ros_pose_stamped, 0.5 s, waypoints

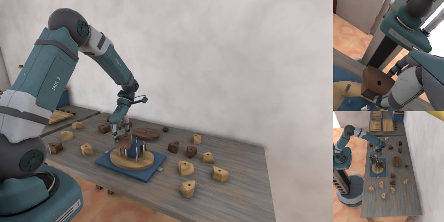R 427 -14 149, -2 -14 -99, -99 16 0, 30, tips 15 15 124, 15 74 126, 6 45 63. Base. Camera -127 -432 514, 88 34 -34, 37 -93 3
pose: {position: {x: 0.4268, y: -0.0142, z: 0.1485}, orientation: {x: 0.645, y: -0.760, z: 0.046, w: 0.055}}
gripper: {position: 0.0298}
thumb: {thumb_x: 0.0150, thumb_y: 0.0147, thumb_z: 0.1244}
index: {index_x: 0.0151, index_y: 0.0743, index_z: 0.1255}
middle: {middle_x: 0.0063, middle_y: 0.0446, middle_z: 0.0634}
base: {forward: 0.0000, left: 0.0000, turn_left: 0.000}

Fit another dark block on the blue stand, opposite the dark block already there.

pose: {position: {x: 0.4260, y: -0.0127, z: 0.1357}, orientation: {x: 0.645, y: -0.761, z: 0.045, w: 0.055}}
gripper: {position: 0.0151}
thumb: {thumb_x: 0.0160, thumb_y: 0.0306, thumb_z: 0.1221}
index: {index_x: 0.0175, index_y: 0.0580, index_z: 0.1223}
middle: {middle_x: 0.0062, middle_y: 0.0443, middle_z: 0.0639}
base: {forward: -0.0001, left: 0.0000, turn_left: 0.000}
